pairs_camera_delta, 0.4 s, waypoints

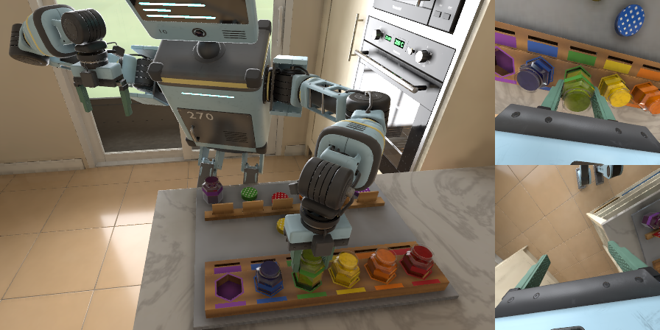R -381 -153 825, 0 82 58, 98 11 -16, 110. L 126 199 612, 0 82 58, 99 -7 10, 50. Base. Camera 608, 0 -82 -58

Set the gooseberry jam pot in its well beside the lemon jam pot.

R: position x=+0 y=+0 z=+0 | L: position x=-1 y=+16 z=+12 grip=-6 | base forward=+0 left=+0 turn_left=+0.0
